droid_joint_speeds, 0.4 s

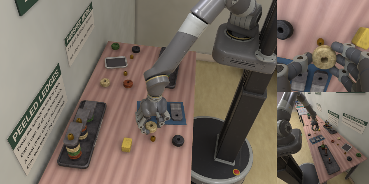R joints -70 51 -13 95 7 42 8, 350 509 95, 0 1 -100, 88 48 1, 48, tips 0 -33 175, 30 26 177, 0 38 179, -30 27 177. Torso joints 912. Base. Camera 183 1253 1027, 22 -69 -69, -95 -32 2

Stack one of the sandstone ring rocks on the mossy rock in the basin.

[0.20, -0.41, -0.02, 0.66, 0.09, -0.28, -0.26, 0.78, 0.000, 0.000, 0.000, 0.000, 0.000, 0.000, 0.000, 0.000, 0.000, 0.000, 0.000, 0.000, -0.001, 0.000, 0.000, 0.000]
